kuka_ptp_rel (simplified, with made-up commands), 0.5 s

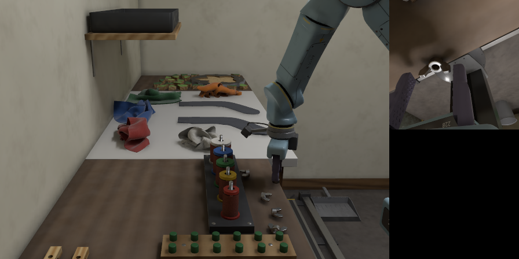R joints 6 36 -33 125 30 35 121, 409 -217 31, 0 0 -100, -33 -94 0, 48. Torso joints 467. Base. Camera 635 700 444, -1 -95 -32, -100 1 0

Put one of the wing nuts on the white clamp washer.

PTP_REL {A1 0.33, A2 0.93, A3 0.98, A4 0.11, A5 1.60, A6 -1.19, A7 -0.38}
